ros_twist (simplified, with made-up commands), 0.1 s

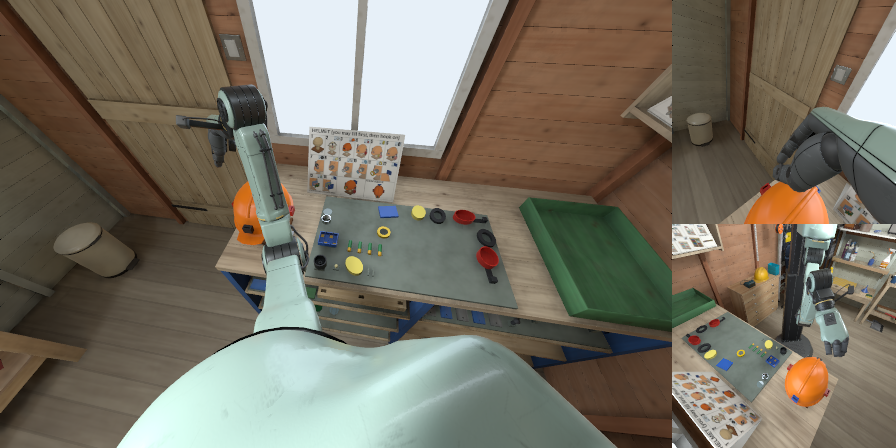R 720 -89 399, 22 35 -91, 96 -24 14, 0, tips 20 44 148, 22 68 150, 8 52 89, -13 48 80. Base. Head -36 52. Camera 92 -44 780, 50 -36 -78, -59 -81 0

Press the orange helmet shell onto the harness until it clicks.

twist: {linear: {x: -0.001, y: -0.012, z: -0.009}, angular: {x: -0.04, y: 0.03, z: 0.09}}
gripper: {position: 0.001}
thumb: {thumb_x: 0.000, thumb_y: 0.000, thumb_z: 0.000}
index: {index_x: 0.000, index_y: 0.000, index_z: 0.000}
middle: {middle_x: 0.000, middle_y: 0.000, middle_z: 0.000}
ring: {ring_x: 0.000, ring_y: 0.000, ring_z: 0.000}
cmd_vel: {linear: {x: 0.000, y: 0.000}, angular: {z: 0.00}}
head: {pan: 0.00, tilt: 0.00}
